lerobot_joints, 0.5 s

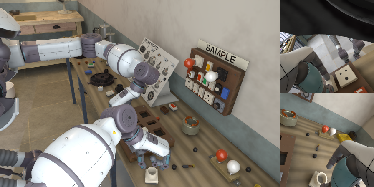R joints 137 95 -98 129 58 -77 66, 585 -510 82, 0 1 -100, 87 -49 0, 28, tips 21 24 153, 22 92 155, 9 54 93. L joints 126 2 -89 81 126 -96 -97, 577 -215 72, 1 0 -100, 100 2 1, 5, tips 22 -38 153, 24 -73 153, 9 -54 89. Torso joints 298. Camera 314 -902 686, 39 74 -54, 90 -44 4
{"right_j1.pos": 136.9, "right_j2.pos": 95.3, "right_j3.pos": -98.2, "right_j4.pos": 129.1, "right_j5.pos": 58.4, "right_j6.pos": -76.6, "right_j7.pos": 66.2, "right_grip.pos": 24, "right_thumb_x.pos": 21.0, "right_thumb_y.pos": 24.5, "right_thumb_z.pos": 153.4, "right_index_x.pos": 21.9, "right_index_y.pos": 91.6, "right_index_z.pos": 154.9, "right_middle_x.pos": 8.7, "right_middle_y.pos": 54.3, "right_middle_z.pos": 93.0, "left_j1.pos": 125.8, "left_j2.pos": 1.9, "left_j3.pos": -89.3, "left_j4.pos": 81.2, "left_j5.pos": 126.4, "left_j6.pos": -96.4, "left_j7.pos": -97.2, "left_grip.pos": 4, "left_thumb_x.pos": 21.6, "left_thumb_y.pos": -38.4, "left_thumb_z.pos": 153.0, "left_index_x.pos": 24.1, "left_index_y.pos": -73.2, "left_index_z.pos": 153.4, "left_middle_x.pos": 8.5, "left_middle_y.pos": -54.2, "left_middle_z.pos": 89.5, "t1.pos": 297.8}

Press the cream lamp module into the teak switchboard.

{"right_j1.pos": 136.9, "right_j2.pos": 95.2, "right_j3.pos": -98.2, "right_j4.pos": 129.0, "right_j5.pos": 58.4, "right_j6.pos": -76.6, "right_j7.pos": 66.1, "right_grip.pos": 24, "right_thumb_x.pos": 21.1, "right_thumb_y.pos": 24.3, "right_thumb_z.pos": 153.4, "right_index_x.pos": 21.3, "right_index_y.pos": 91.8, "right_index_z.pos": 154.9, "right_middle_x.pos": 8.6, "right_middle_y.pos": 54.2, "right_middle_z.pos": 93.1, "left_j1.pos": 125.7, "left_j2.pos": 2.0, "left_j3.pos": -88.7, "left_j4.pos": 81.2, "left_j5.pos": 126.5, "left_j6.pos": -97.1, "left_j7.pos": -97.0, "left_grip.pos": 18, "left_thumb_x.pos": 21.5, "left_thumb_y.pos": -29.6, "left_thumb_z.pos": 153.1, "left_index_x.pos": 22.5, "left_index_y.pos": -87.2, "left_index_z.pos": 154.4, "left_middle_x.pos": 8.5, "left_middle_y.pos": -54.1, "left_middle_z.pos": 92.5, "t1.pos": 297.9}
